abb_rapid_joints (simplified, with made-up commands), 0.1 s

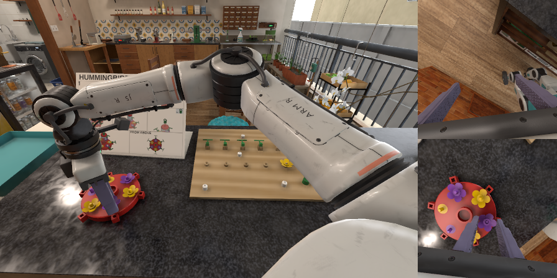R joints 105 13 -107 76 -72 81 -26, 517 -51 51, 0 0 -100, -99 10 0, 41. L joints 0 128 18 97 131 -100 17, 352 408 278, 0 0 -100, 0 -100 0, 128. Torso joints 370. Base. Head -40 34. Camera 137 -57 437, 63 -53 -56, -65 -76 0
T_ROB_R: MoveAbsJ [105.4,13.4,-107.1,75.7,-71.8,81.2,-25.5], v10, fine, tool0;
T_ROB_R: g_MoveTo 40.6;
T_ROB_L: MoveAbsJ [0.4,128.3,18.3,97.2,131.0,-99.9,17.2], v10, fine, tool0;
T_ROB_L: g_MoveTo 128.0;
Set_torso [370.0];
Set_base [0.0,0.0,0.0];
Set_head [-40.2,34.3];

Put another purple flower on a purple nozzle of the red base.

T_ROB_R: MoveAbsJ [104.7,13.5,-107.5,75.9,-72.4,80.4,-25.4], v50, fine, tool0;
T_ROB_R: g_MoveTo 36.6;
Set_head [-40.1,34.3];
